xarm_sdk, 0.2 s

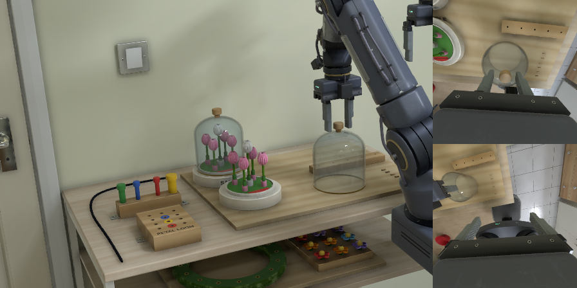R 377 -7 342, 0 0 -100, 0 -100 0, 110. L 441 211 174, 0 0 -100, 12 -99 0, 48. Base. Camera -1097 894 673, 93 -22 -30, -25 -97 -7
right.set_servo_cartesian([377.1, -7.1, 341.7, 179.9, 0.0, 0.0])
right.set_gripper_position(850)
left.set_servo_cartesian([440.9, 211.4, 174.4, -180.0, 0.1, 6.6])
left.set_gripper_position(368)
base.move(0.0, 0.0, 0.0)

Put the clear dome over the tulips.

right.set_servo_cartesian([377.3, -7.1, 341.7, 179.9, 0.1, 0.0])
left.set_servo_cartesian([441.3, 211.8, 174.6, -180.0, 0.0, 6.6])
left.set_gripper_position(58)
base.move(-0.2, 0.1, 0.0)
